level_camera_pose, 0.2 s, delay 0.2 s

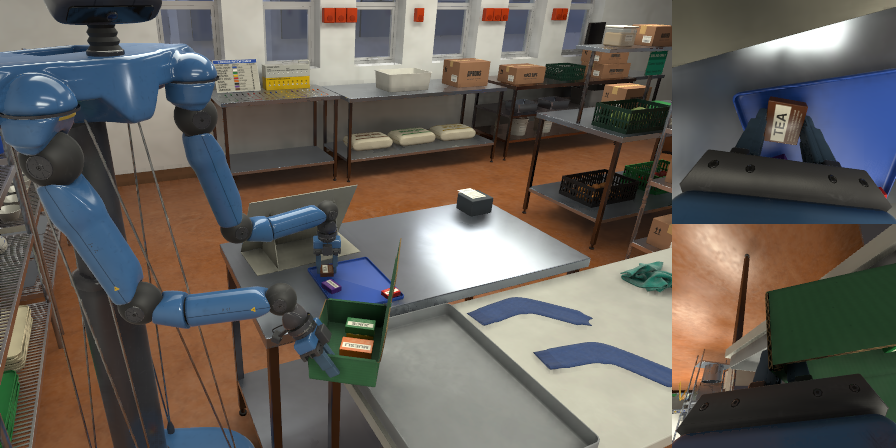R 6 840 962, 56 82 -10, 17 0 98, 13. L -19 904 1553, 0 100 0, 100 0 6, 46. Base. Camera 927, 1 42 91, 100 -2 0
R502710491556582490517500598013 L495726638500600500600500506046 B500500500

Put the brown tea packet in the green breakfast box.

R501710491557582491517499598007 L500706626500600500596500528040
